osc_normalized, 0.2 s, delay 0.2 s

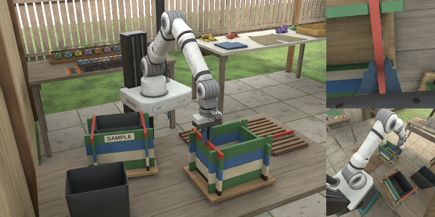R 648 -113 227, -1 0 -100, -18 -98 0, 11. Base. Camera 1488 -856 880, -77 49 -41, 55 83 -3

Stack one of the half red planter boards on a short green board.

[0.000, 0.000, 0.000, 0.000, 0.000, 0.000, 0.56, 0.000, 0.000, 0.000]
